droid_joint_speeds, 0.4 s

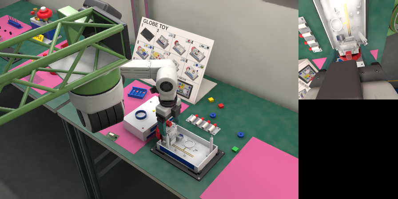R joints -80 76 102 121 -71 -87 37, 647 101 93, 0 0 -100, -99 -17 0, 74. Torso joints 447. Base. Camera 25 -686 1068, 43 64 -64, 78 -62 -8

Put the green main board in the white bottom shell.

[-0.21, 0.18, -0.24, 0.19, -0.28, -0.14, 0.05, 0.64, 0.000, 0.000, 0.000, 0.000]
